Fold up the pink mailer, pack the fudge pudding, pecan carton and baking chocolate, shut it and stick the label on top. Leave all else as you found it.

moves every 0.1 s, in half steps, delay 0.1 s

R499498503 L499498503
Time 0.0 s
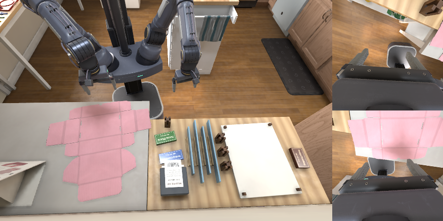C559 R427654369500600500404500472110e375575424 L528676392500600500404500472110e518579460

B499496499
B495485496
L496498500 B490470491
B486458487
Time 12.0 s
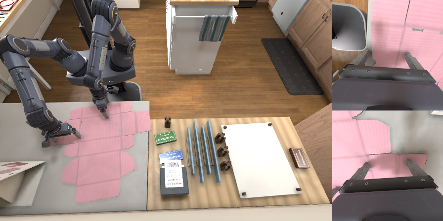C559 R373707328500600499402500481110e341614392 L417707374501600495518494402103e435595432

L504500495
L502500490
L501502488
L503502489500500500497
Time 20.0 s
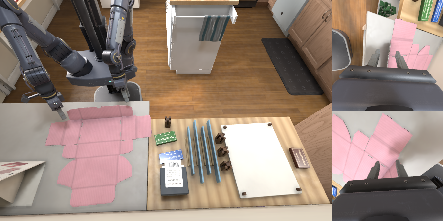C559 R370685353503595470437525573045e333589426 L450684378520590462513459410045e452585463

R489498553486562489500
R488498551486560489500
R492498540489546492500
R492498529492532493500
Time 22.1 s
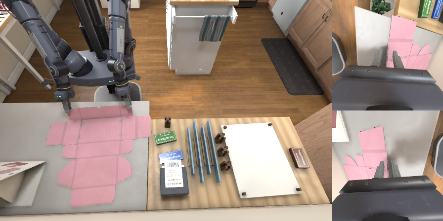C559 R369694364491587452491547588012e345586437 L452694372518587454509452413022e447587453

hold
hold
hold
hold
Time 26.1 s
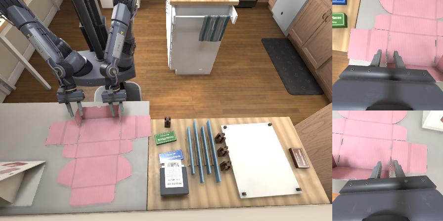C559 R387687352508581441403493478035e341588429 L440688353506586449401500488034e456591446

R488508463526524493500 L510520441550502506500
R492516450541508501500 L509520439550504506540
R498520443547498505500 L510518445539504507540
R501520436553496507500 L514516452523502506540
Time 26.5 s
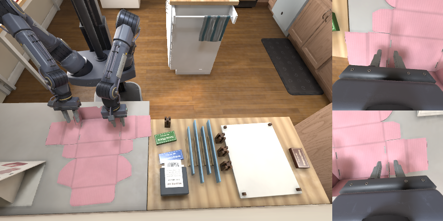C559 R384689343503591459400500493035e340592420 L443693340502598483401500490034e459604424

R503522436550496506540 L516516456509500504540
R501520441534496501540 L515516454506500504540
R497518445519498497540 L517518451509500504532
R494518445512500496540 L518518448510500506500
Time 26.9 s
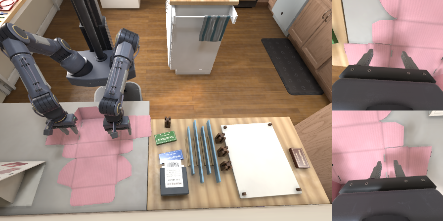C559 R384694330502599489401501490035e343606399 L446697330498600493401497490089e458617412

R495520446509500495540 L515518450507500505500
R494520445509500495540 L513514460506500504500
R494518449510500497530 L509510473504500503500
R496514462506500499500 L505504488
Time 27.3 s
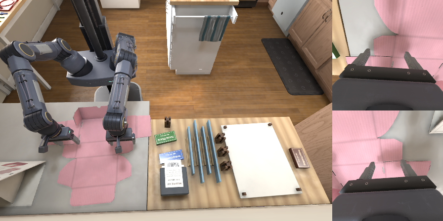C559 R383699317505600498401505490075e345619389 L449700320494600499401494490099e454634400

R499508476504500498500
R498502487 L501496502
R497500495
R499498498500500500500 L499498503
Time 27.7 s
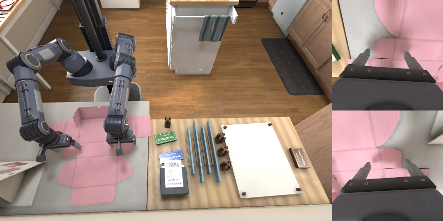C559 R382701312506600501401506490101e348628383 L449701319494600499401494490099e453638398

hold
hold
R499502503 L499500503
R500512504 L497510504
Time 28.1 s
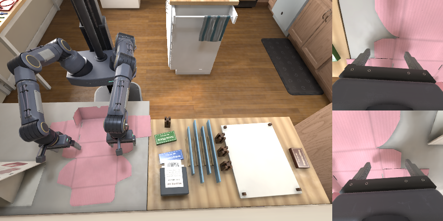C559 R382701312506600501401506490101e348629383 L449701319494600499401494490099e453638398

R500522504 L498522505
R500526504 L498528505
R502524504 L496526505
R505516504 L491514505
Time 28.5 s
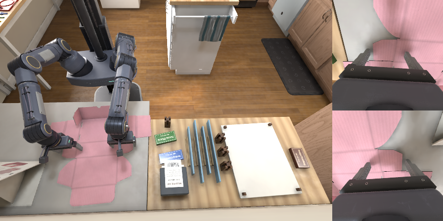C559 R382706313506600501401506490101e348630382 L449706319494600499401494490099e453639398

R509504504 L490502503
R512500505 L487500502
R513500504499498498497 L489500501502500499497
R508506503498498501496 L492504502
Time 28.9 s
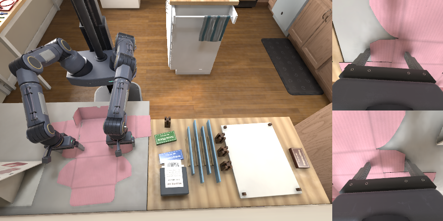C559 R384707313505600501401505490101e349630382 L447707319494600499401494490100e453639398

R507510501499500503500 L494508501501500497500
R507512501499500503500 L494512501501500497500
R506516504 L492516502499500498500
hold
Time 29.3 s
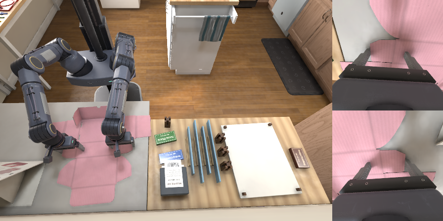C559 R384707313503600500401503490099e350631382 L447707319498600500401498490098e451640397

R509516504501500502500 L492516502
hold
R509516504502498504500 L492516502503500496500
R508512503499500516500 L492510502503500485500
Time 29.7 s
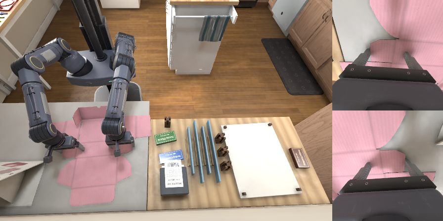C559 R384707313502600500401502490099e350631382 L447707319498600499401498490098e451639397

R508506503497500529500 L492506502506500472500
R509502504496500536500 L490502503505500466500
R509502504497500538500 L489502501506500463497
R511502503497500538497 L489502501506500463500
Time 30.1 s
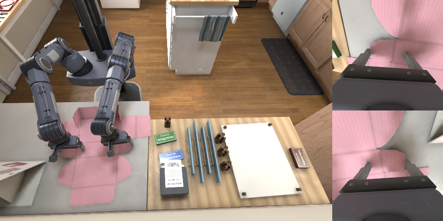C559 R384705313484599498402483490098e358633383 L447705319516599501402516490097e445640396

R509504504496498536511 L492504502505500470511
R506504504497498524500 L495506503503500480500
R501506502 L499506503
R495504503 L504502503
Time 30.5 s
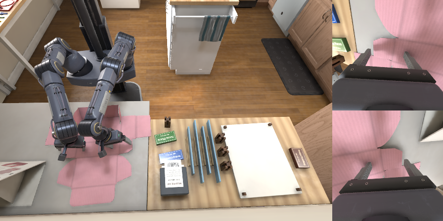C559 R385702313466594496407466490094e369639384 L446703319532595503406532490095e436643395

R492502502501500502500 L501502502500500500500
R504510503502500490500 L496508502498500510500
R504516503502500477500 L495514503497500524500
R505520504505500461500 L494518501495500539500
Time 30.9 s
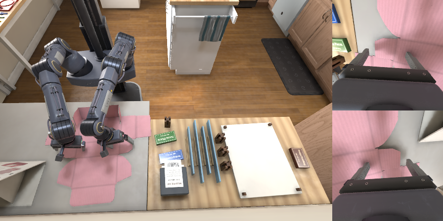C559 R384702313470595497405470490107e367637384 L448703319527596503404528490106e438642395

R507522505505500453500 L494520501495502547500
R505516504504500460500 L498514501494500541500
R502508504503500471500 L501506502495500530500
R499502503502500483500 L500502504498500517500
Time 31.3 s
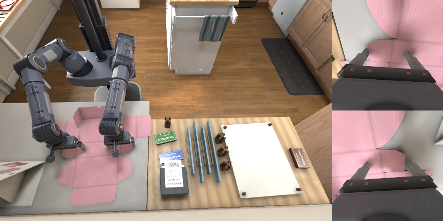C559 R385707313502600500401502489108e351630383 L447706319495600500401495490107e452639398

R498500501500502491500 L500502504499500507500
hold
L500506504501500502500
hold
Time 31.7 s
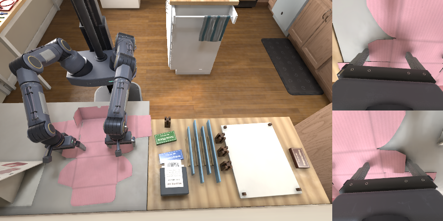C559 R385707313506600500401506490108e349630383 L447706319492600499401492490108e453639398

hold
hold
R496500502500500500497 L505506504501500502497
R494500501500498500496 L510508506
R494500501 L514508506
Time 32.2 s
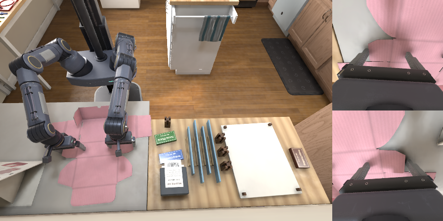C559 R384707313506600500401506490108e349630383 L447706319492600499401492490107e453639398

R494500501 L514508506500498500497
R501500502 L507508505
R506500504500500500497 L497508504
R511500503 L492508502
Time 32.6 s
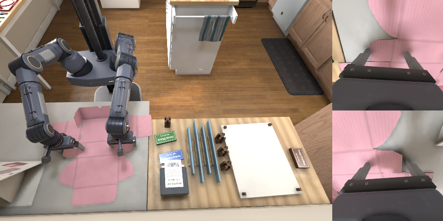C559 R384707313506600500401506489102e349630383 L448706319492600498401492490101e454638398

R511502503500500500497 L487508502501500502497
R508506503 L488512504503500501500
R505510502499500503497 L493516504502500499497
R504514503500500504500 L493520504502500499500
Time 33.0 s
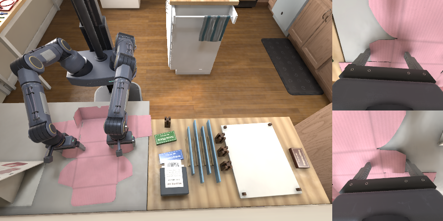C559 R385707313504600500401504490096e350630382 L448706319494600499401494489097e453639398

R506516504499500503497 L492524502502500499497
R506516504
R506518504 L490522503500502504497
hold
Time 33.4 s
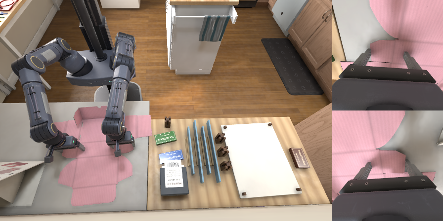C559 R385707313503600499401503490096e351631382 L448707319499600499401499489092e451639397

R506516504502500504500 L487520502503502505497
R506512504499500516500 L487516502504500494500
R506506504497500529500 L487508502504500482500
R506504504498500535500 L487504502504500473500
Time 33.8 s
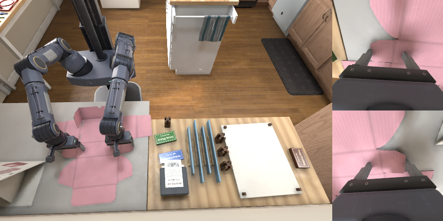C559 R385706313496600499401496490096e353632382 L448706319504600500401504489088e450640397

R508502503496500536500 L487502502506502468500
R508502503496500536500 L487502502505502466500
R506502504496500536515 L487502502505500466520
R504504503497500524500 L490502503504500478500
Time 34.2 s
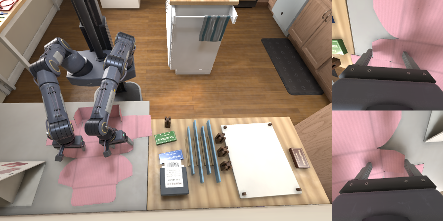C559 R386703313472596497405472490092e365637384 L448704319527596502404527489088e440641396

R498504501 L495502503
R494502501 L497502504
R496502502500500500500 L499500503500502500500
R504510503502500490500 L492508502499502512500
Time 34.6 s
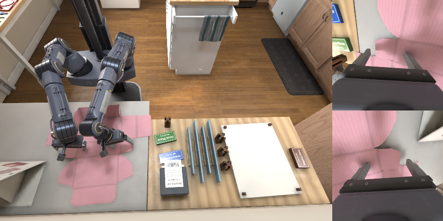C559 R384702313465594496407465490107e369639384 L449702319533594503406533489104e437642395

R504516503502500477500 L490516503498500523500
R506520504503500462500 L490520503498500539500
R506524504507500452500e420474489 L495520503495500547500
R505516504505500457500e427482488 L499514503494500541500
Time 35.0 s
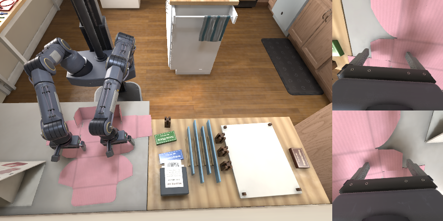C559 R385705313490600499401490489109e357632383 L447706319507600502401507490108e447639397

R500508504502500470500 L499506503495500530500
R499502503501500484500 L499502503498500517500
R498502501501500493500 L499502503499500507500
hold
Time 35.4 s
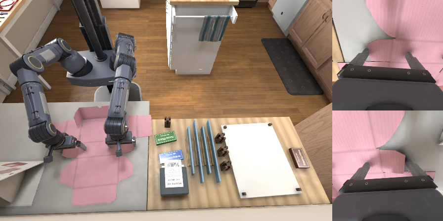C559 R385707313506600500401506489109e349631382 L447706319492600499401492490108e453639398

L499506503
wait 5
R498500501
hold
hold
R499500503 L502498504
L506492504499500503497
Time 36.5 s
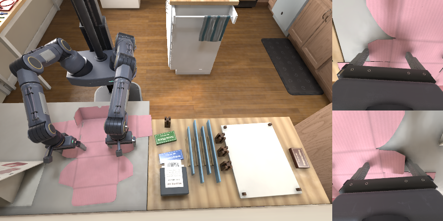C559 R385707313506600501401506489109e349631382 L447706319493600499401493490108e453639398

L516492505
L522496507
L514504506500498500497
L504508503
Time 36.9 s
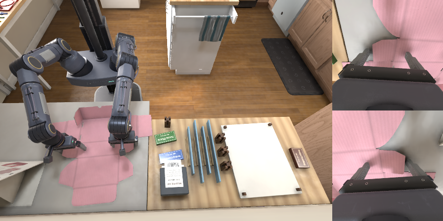C559 R385707313505600500401505489109e349631382 L451705320491600499401491489102e455638399

L501510502
L499508503
L496508502
L492508502
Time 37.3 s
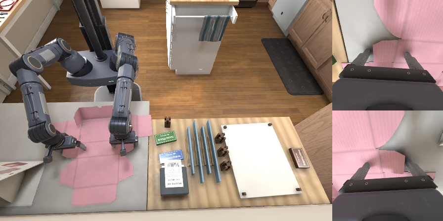C559 R385707313506600500401506489109e349631382 L451706320492600499401492489102e455638399

L487508502501502502497
L485508501
L482506500
L479506502
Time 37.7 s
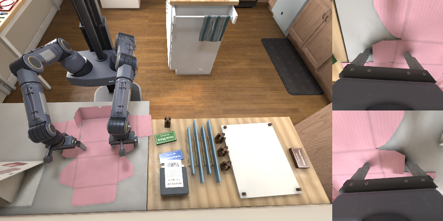C559 R385707313505600500401505489109e349631382 L450707320494600499401494488102e454639398

L483510502499502503500
L487514502501502502497
L487516502501500502500
L487518502501500502497
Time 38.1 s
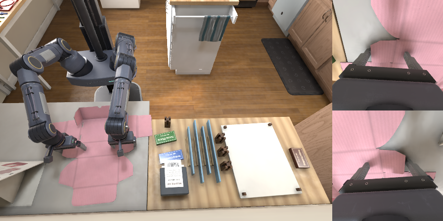C559 R385707313505600500401505489109e349631382 L449707320497600499401497488097e452639398

L487518502
L487518502500502504497
hold
hold
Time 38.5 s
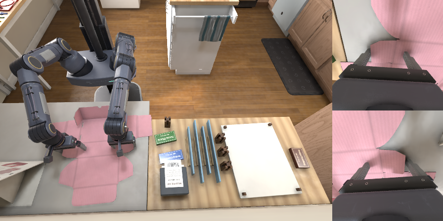C559 R385707313506600500401506489109e349631382 L449707320497600499401497488094e452639398

L487516502502502499500
L487512502503502492500
L490508503502502483500
L491506505504500473500
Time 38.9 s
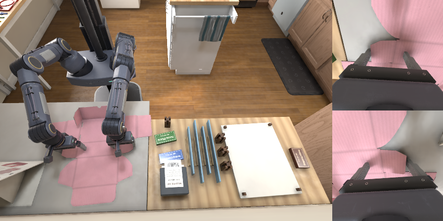C559 R385707313505600501401505489109e349631382 L449707319501600500401501489093e451639397

L491502505506500468497
L491502505505500466500
L491502505505502466500
L493502504504502469516
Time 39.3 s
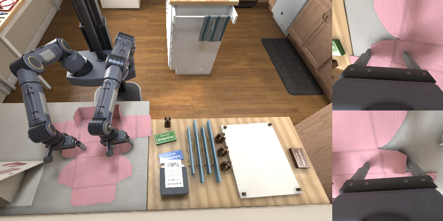C559 R385707313505600500401505489109e349631382 L448704319524597502404524489091e440640396

L496504505505500479500
L502504504
L505502506
L505500504
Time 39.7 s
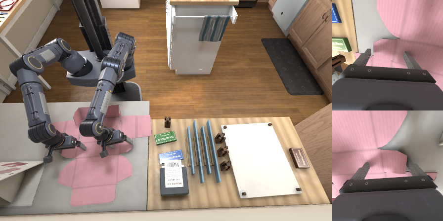C559 R385707313505600501401505489109e349631382 L448702319532595504406532489102e437642395

R501500502499500498500 L498508505500502509500
L498514505498502521500
L500518504497500538500
L499520503495500547500
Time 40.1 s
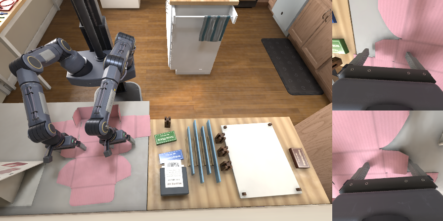C559 R385707313506600500401506489109e349630382 L449704320521598502403521489107e441639396

L499514503494500541500
L499506503496500527500e547508508
L499502503497500515500
L499502503498500510500
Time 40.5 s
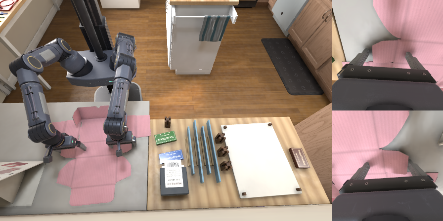C559 R385707313506600500401506489109e349630382 L448707320494600500401494489107e453639398

L499500503
hold
hold
R502500504 L483504502501500497500
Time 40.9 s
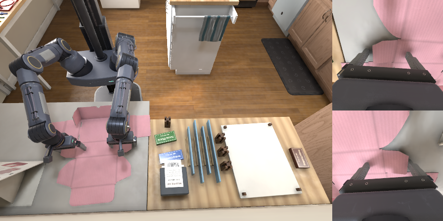C559 R385707313506600500401506489109e349630382 L448706320491600499401491489107e455639398

R505500504 L469506500502502495500
R505496504 L471502501501502497500
R506492504 L485494501
R509482504 L487486502
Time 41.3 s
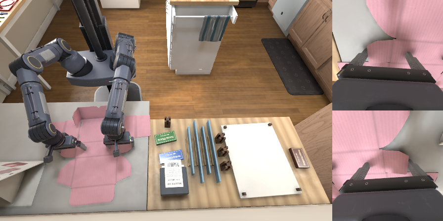C559 R385707313505600500401505489109e349630382 L445707319495600500401495489108e452639398

R511476503 L485478501
R515474503 L480474501
R518472504 L478472500
R523470506 L475472499
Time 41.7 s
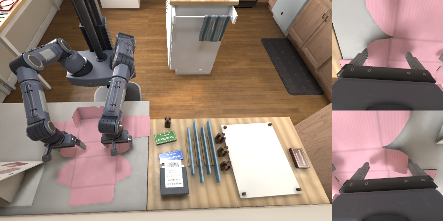C559 R387702313505600500401505490109e350629383 L443702319495600500401495489108e451638398

R526472507501500497482 L473476500498500501483
R523476506 L474478502
R518480504500500500463 L480480501501500502464
R517482502 L482482500
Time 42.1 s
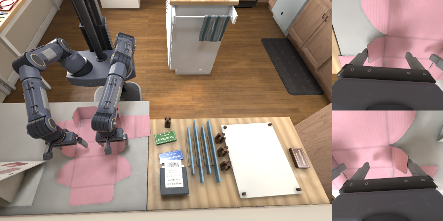C559 R391697314506600501401506490105e353629384 L439697319495600499401494489106e448636398

R518486504499500498460 L480486501501500502460
R519490506501500493468 L479490502498500505466
R521494505501500488461 L479496499497500511460
R518502504501500484500 L482502500498500517500
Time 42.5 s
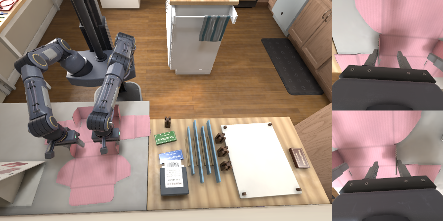C559 R396694314510600501401510490040e354629384 L434694318490600499401490489042e446637397

R518510504502500479500 L482510500498500521500
R520518503504500478500 L478516500498500521500
R525522505502500479500 L473522500498500521500
R523526506501500479500 L473526500497500520500
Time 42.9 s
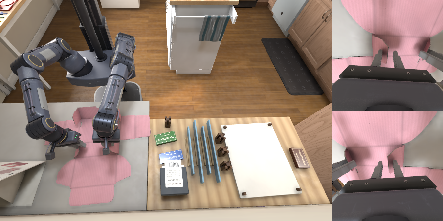C559 R400698315525597503404525490030e350630383 L429698318475597498404475490030e450638398

R519524506502500481500 L480526501498500517500
R513522503502500486500 L487522502498500514500
R508516503501500488500 L492518502497500513500
L497508504499500507500
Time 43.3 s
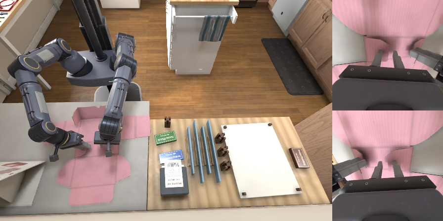C559 R403702315535594503407535490030e347631381 L426702317465594496407465490030e453640398

R499498503500500500500 L500496504500500500500
R492482502498500510500 L506482504502500490500
R484470499498500519500 L515470503502500481500
R472464499497500524500 L528466506502500474500
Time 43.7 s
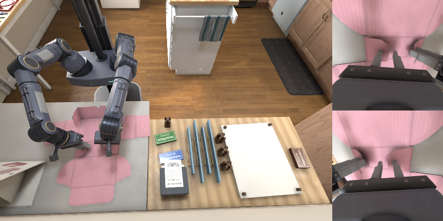C559 R402701315532595503406532490030e346631382 L427701318468595497406468490030e454640398

R463468499496500527500 L535468507504500473500
R458474497496500527500 L539474507504500473500
R458486497498500523500 L540486508503500476500
R464504496501500520500 L537502506502500481500
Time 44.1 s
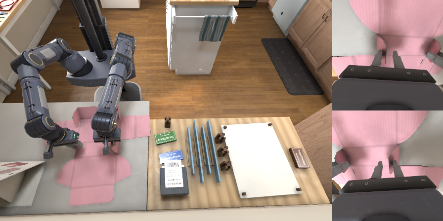C559 R395695314514599501401514490030e351628384 L435695318487599499401487489030e448638397

R473520496502500517500 L529514503502500486500
R476526497503500514500 L524520503500500487500
R477524498502500513500 L522516504501500488500
R484514499 L515508503501500493500
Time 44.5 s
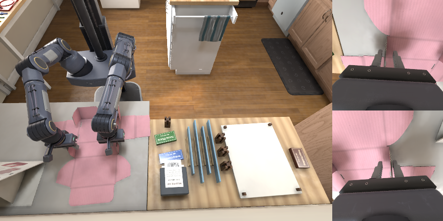C559 R388699313501600503401501490030e355632382 L442698319499600500401499489030e447638397

hold
hold
R501498502500500500471
hold
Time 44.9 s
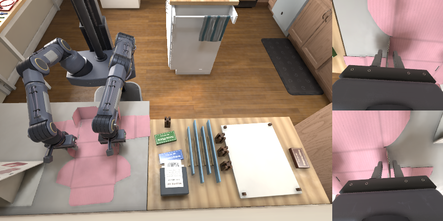C559 R387700313500600503401500490030e355633382 L443699318500600500401500489030e447639397

hold
hold
hold
hold
